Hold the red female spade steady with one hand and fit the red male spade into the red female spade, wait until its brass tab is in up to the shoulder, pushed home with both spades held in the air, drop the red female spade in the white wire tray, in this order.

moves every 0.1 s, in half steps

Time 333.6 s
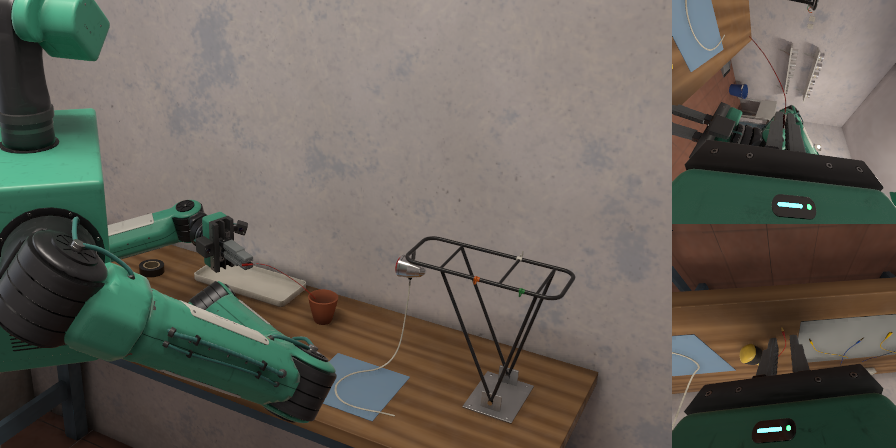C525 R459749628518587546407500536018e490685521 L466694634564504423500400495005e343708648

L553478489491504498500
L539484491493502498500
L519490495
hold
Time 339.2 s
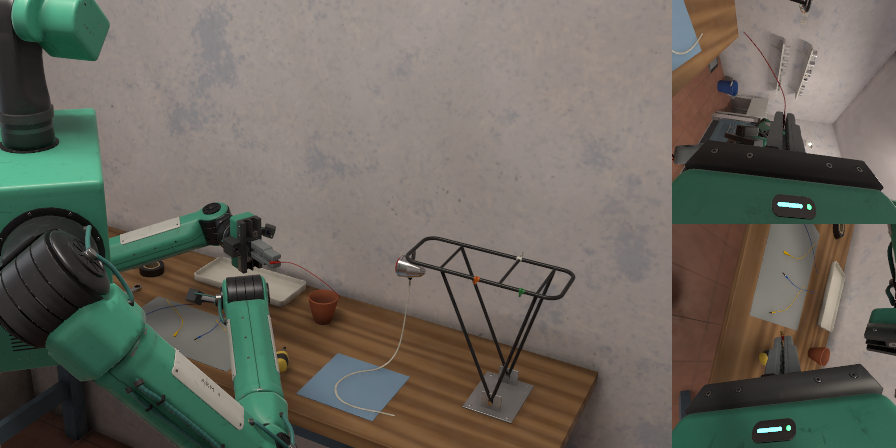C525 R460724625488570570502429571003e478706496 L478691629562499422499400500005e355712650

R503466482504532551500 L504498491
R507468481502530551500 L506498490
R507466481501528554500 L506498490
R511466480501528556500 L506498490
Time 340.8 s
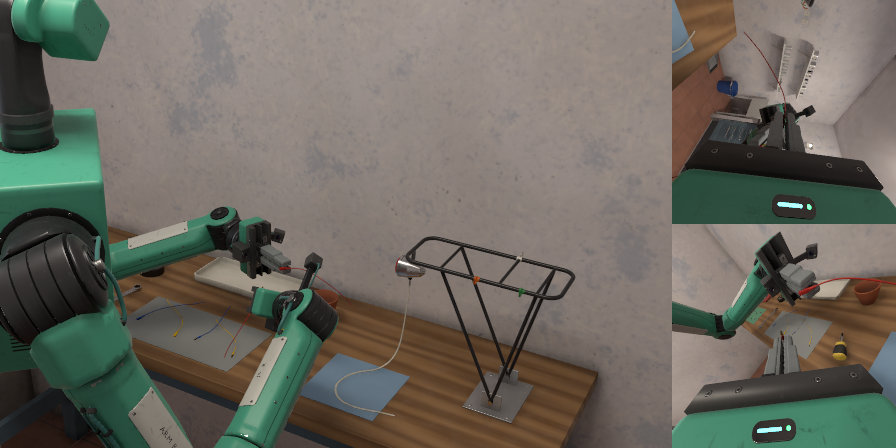C525 R470699610452531582584543532003e459718486 L483691623562500422500400500005e359713650

R509476493483508559500 L503500489
R503480497483506559500 L503498489
R504482501483504557500 L504498491
R501482504481502557500 L506498490
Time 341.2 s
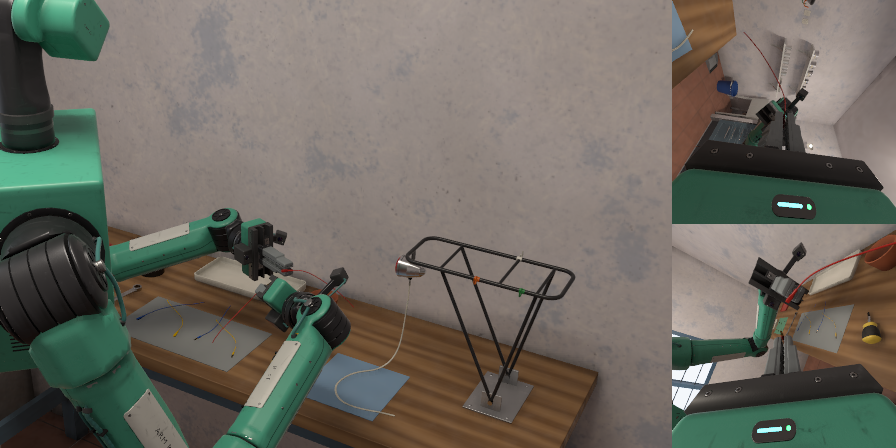C525 R471695609446519582559578521003e457719490 L484691621562500422500400500005e360714649

R500482508481500557500 L506498490
R497484513479500558500e490502530 L504498491
R493488519478498556500 L502498493
R491492519481496549500 L500498494
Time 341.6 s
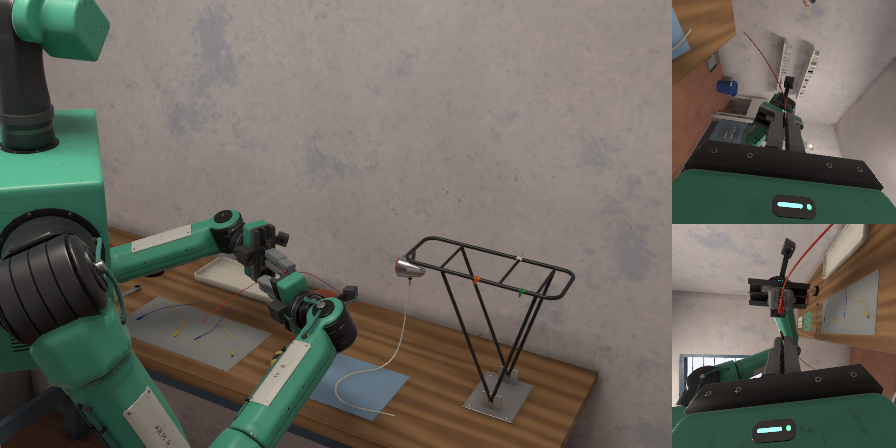C525 R471692612440506580521597508003e455720495 L485691620562500422500400500005e361714649

R492492517486496537500 L501498496
R494494510490498524500
R495496504495498512500
hold
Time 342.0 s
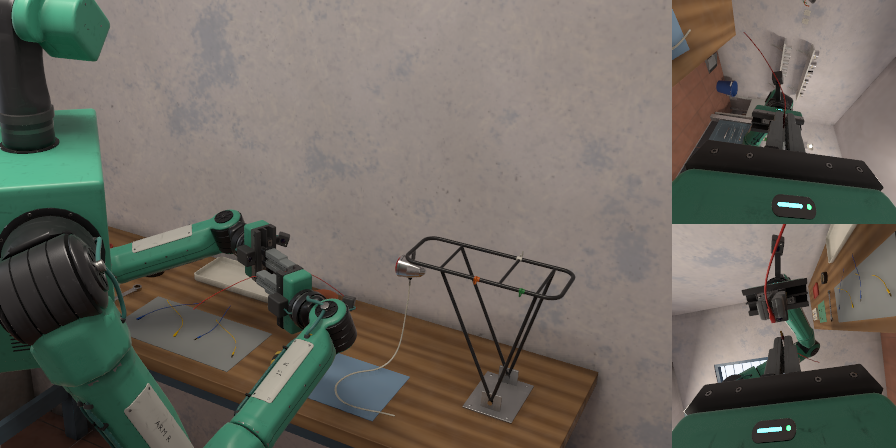C525 R470691615437500578501600500003e455719498 L485691620562500422500400500005e362715649

hold
R499500498500500500500
hold
hold
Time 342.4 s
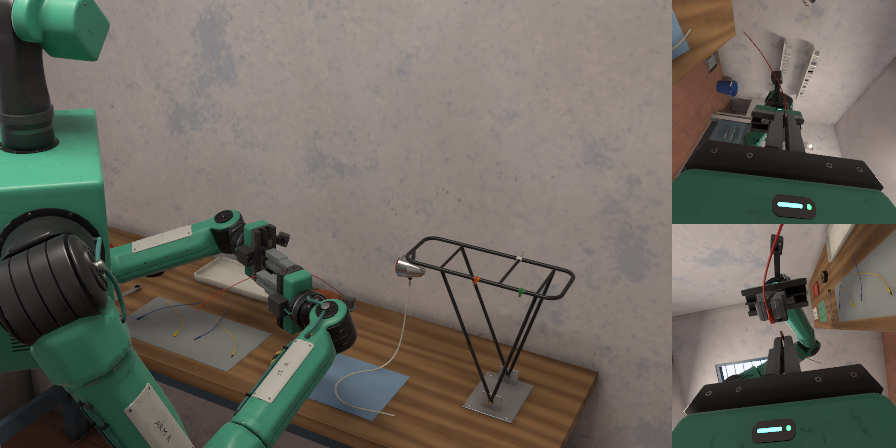C525 R470691615437500578500600500003e455719499 L485691620562500422500400500005e362714649

hold
hold
R508494498
R516492498
R520492497
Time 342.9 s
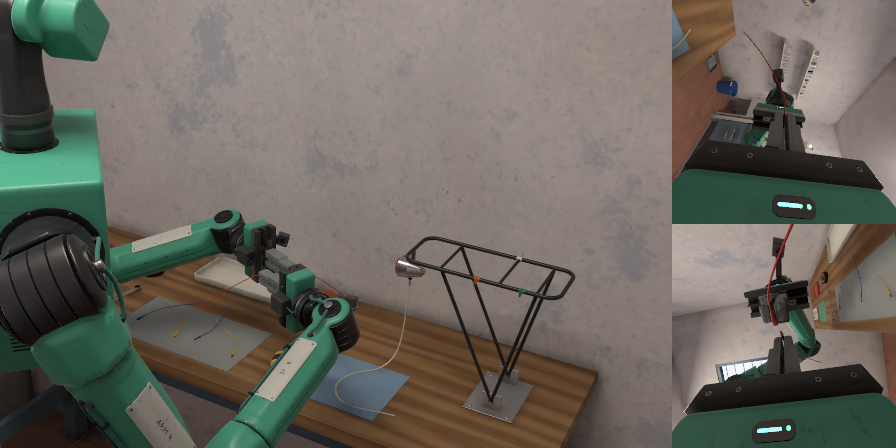C525 R472691615437500578501600500003e456719499 L485691620562500422500400500005e362714649

R515494496
R512494497
R510496499
R508498500
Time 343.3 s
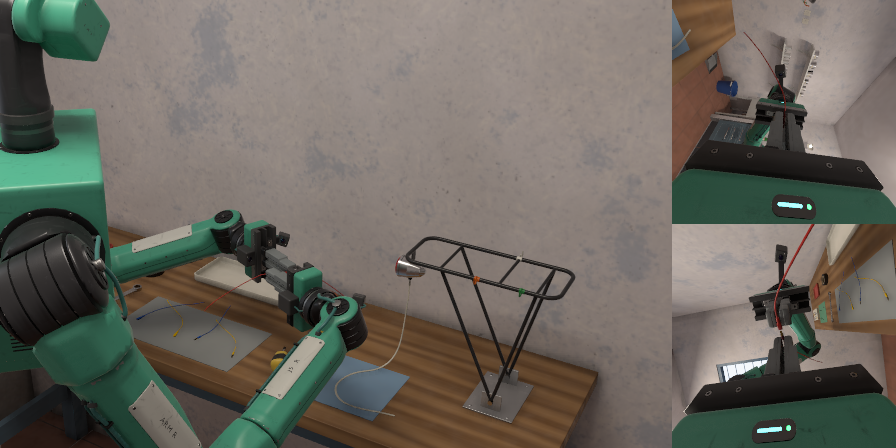C525 R475690615437500578501600500003e458718500 L485691620562500422500400500005e362714649

R508498498
R508498498
R508498498
R506498498
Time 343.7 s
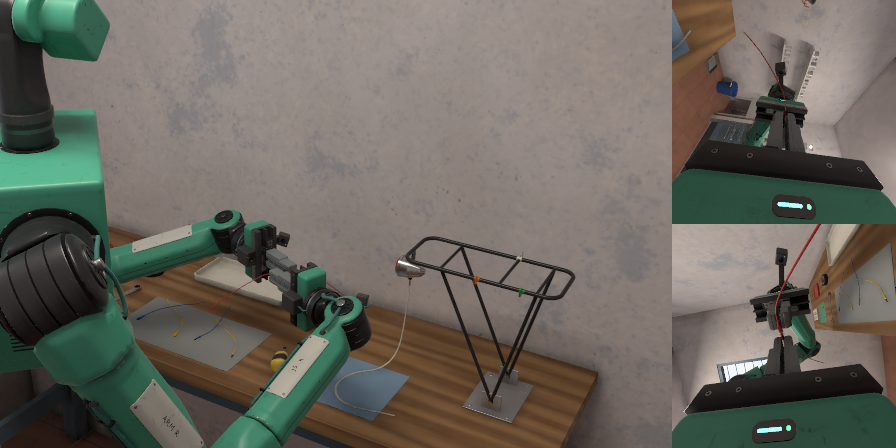C525 R476690616437500577501600500003e459717500 L486691620563500422500400500005e362715649

hold
hold
R508498498
R512498497
R514498498
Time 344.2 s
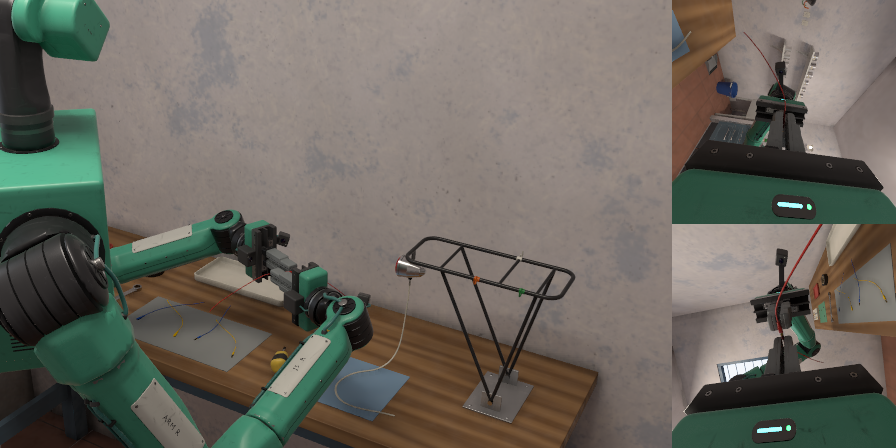C525 R477690616436500577501600500003e460717500 L486691620563500422500400500005e362715649

R516498498
R516498498
R513498496
R513498496
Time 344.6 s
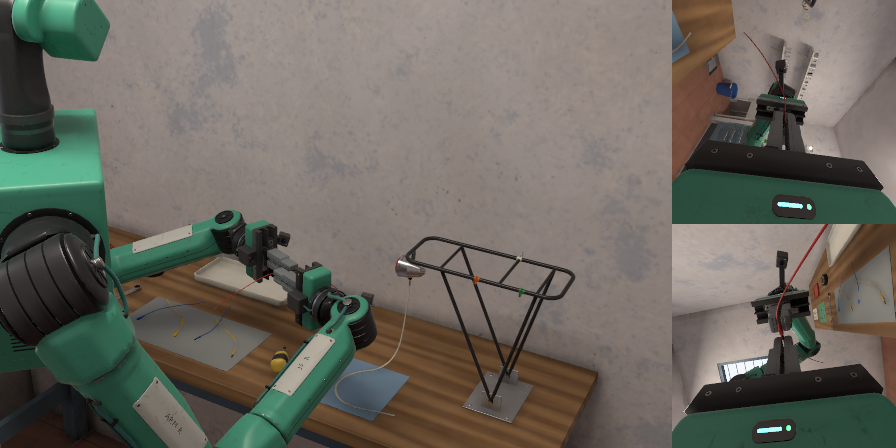C525 R478690616436500577501600500003e461716501 L486691620564500423500400500005e362715649

R513498496
hold
hold
R505498496
R499498496
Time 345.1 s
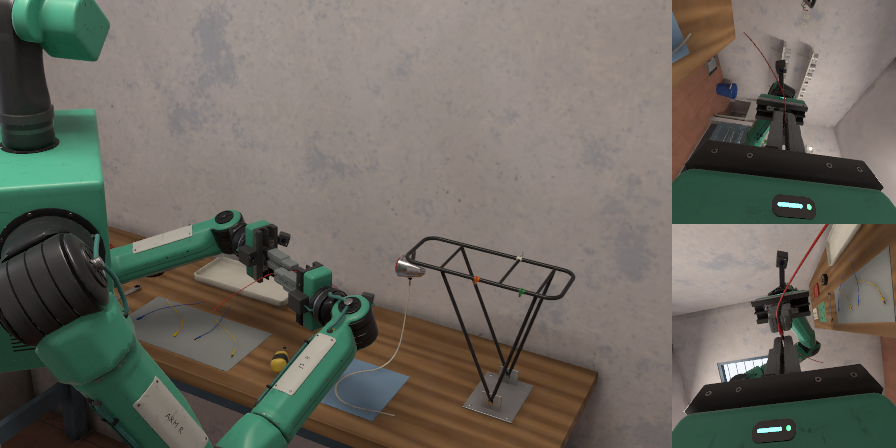C525 R478690616436500577501600500003e461716501 L486691620564500423500400500005e362715649

R495498495e487506499
R493498496 L493498496
R493498496
R493498496
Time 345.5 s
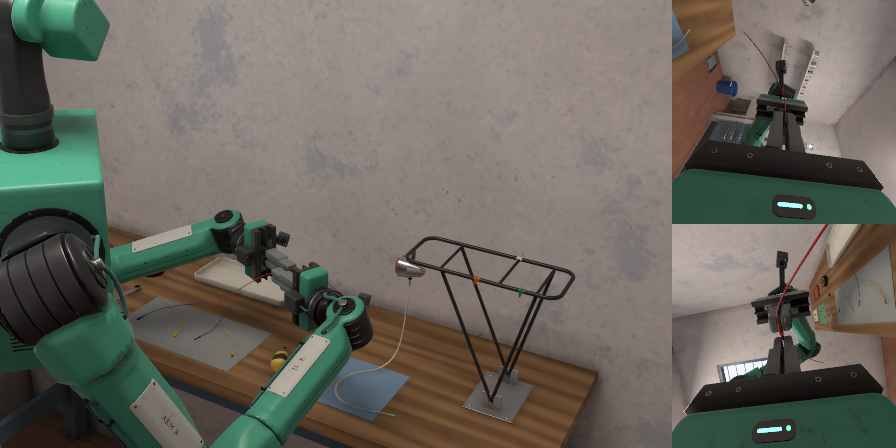C525 R477690616437500578501600500003e459717501 L485691620562500422500400500005e362714649

hold
hold
hold
R498498499
R499498498500500500527
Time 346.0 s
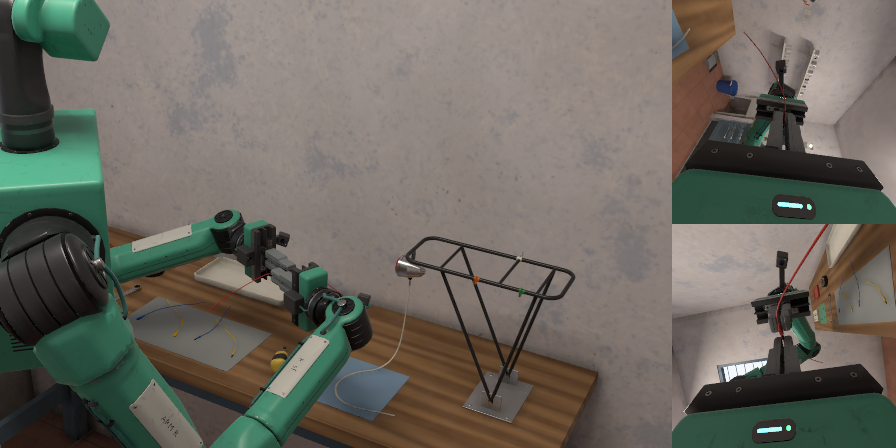C525 R477690616437500578501600500003e459717500 L485691620562500422500400500005e362714649

R501498498
hold
hold
R500498494
